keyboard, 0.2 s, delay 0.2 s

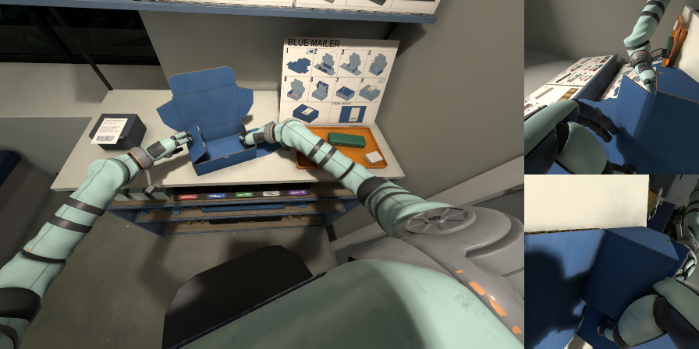R -34 497 474, -41 48 78, -86 8 -50, 0, tips 13 34 104, 18 44 106, 5 43 105. L -222 447 371, 28 64 72, -70 65 -30, 40, tips 13 -13 104, 18 -65 105, 4 -65 105. Base. Camera 531, 5 86 51, 100 -6 0

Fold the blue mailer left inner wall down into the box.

L> d4 f12 w1 k3 j7
